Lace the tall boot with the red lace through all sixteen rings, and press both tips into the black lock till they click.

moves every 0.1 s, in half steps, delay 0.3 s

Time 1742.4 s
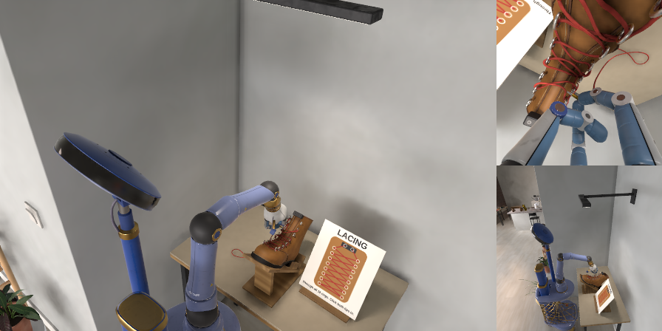C536 R539789548523593529421500562012t500526597i508503635m493502635e472717469

R517508457458500534500
R527510460469500525500
R538512460483500512500
R539518456
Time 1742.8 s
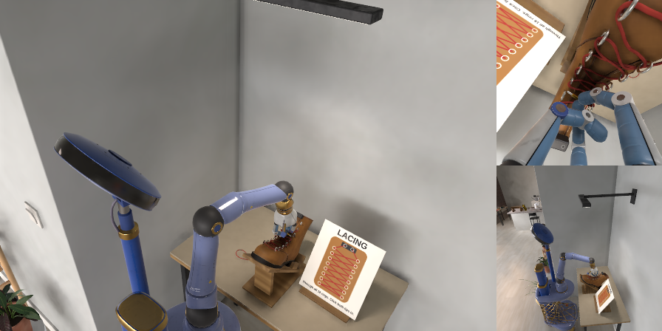C536 R544791538508599510422500562012t500526597i508503635m493502635e475722486

R537526453
R530534448
R525536445501500498500
R525536443
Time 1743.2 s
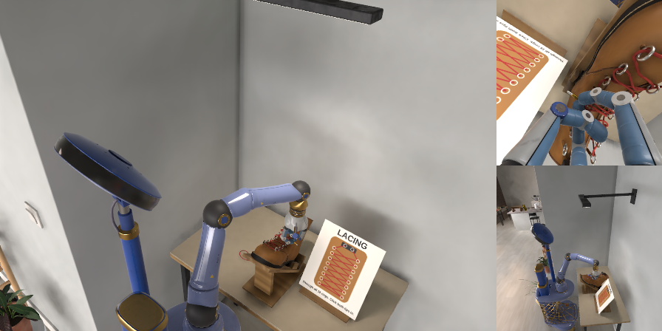C536 R552794529499600499422500562012t500526597i508502635m493502635e481724491

R530532439e511500494
R538524429e519504497
R546518422e526506496
R552516418e534508498
